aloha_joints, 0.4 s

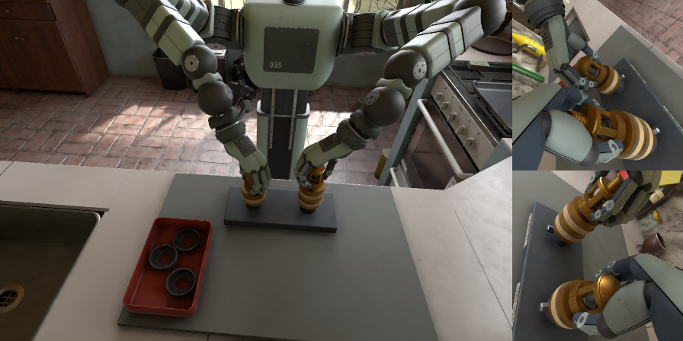R joints 130 29 44 111 23 -6 -57, 501 -70 109, -1 -1 -100, 64 77 -1, 34, tips 11 17 104, 18 64 105, 3 63 105, -11 58 102. L joints 122 33 57 99 31 -29 -88, 500 65 135, 0 0 -100, -19 98 0, 34, tips 14 -18 104, 18 -65 105, 2 -65 105, -10 -59 102. Torso joints 780. Base. Camera 994 -29 610, -73 -5 -69, -8 100 1
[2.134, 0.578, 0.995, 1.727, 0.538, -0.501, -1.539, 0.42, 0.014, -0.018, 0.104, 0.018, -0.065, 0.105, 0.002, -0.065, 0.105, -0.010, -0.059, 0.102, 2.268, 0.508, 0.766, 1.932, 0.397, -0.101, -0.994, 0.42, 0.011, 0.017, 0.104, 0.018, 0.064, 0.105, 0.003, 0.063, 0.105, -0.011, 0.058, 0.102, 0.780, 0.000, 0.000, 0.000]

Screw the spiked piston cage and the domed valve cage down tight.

[2.110, 0.220, 0.722, 1.251, 0.369, -1.276, -2.253, 0.24, 0.013, -0.034, 0.100, 0.017, -0.055, 0.103, 0.003, -0.058, 0.103, -0.010, -0.059, 0.102, 2.309, 0.205, 0.872, 2.007, 0.915, 0.181, 0.142, 0.24, 0.015, 0.034, 0.100, 0.017, 0.053, 0.103, 0.004, 0.058, 0.103, -0.011, 0.058, 0.103, 0.781, 0.000, 0.000, 0.000]
